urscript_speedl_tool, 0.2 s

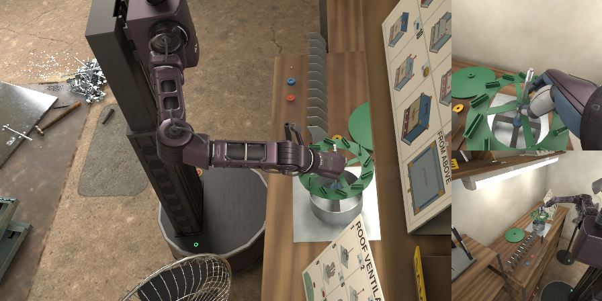R 85 1158 843, 14 86 48, 96 -1 -26, 10, tips 13 23 104, 13 54 105, 6 38 53, -8 35 47, -18 35 43. Base. Camera 1356, -14 77 62, 98 18 0

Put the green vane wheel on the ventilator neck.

speedl(in_tool([-0.089, -0.005, 0.157, 0.00, 0.00, 0.00]), a=5)
rq_move(255)
set_thumb([0.000, 0.000, 0.000])
set_index([0.000, 0.000, 0.000])
set_middle([0.000, 0.000, 0.000])
set_ring([0.000, 0.000, 0.000])
set_little([0.000, 0.000, 0.000])
set_base([0.000, 0.000, 0.00])
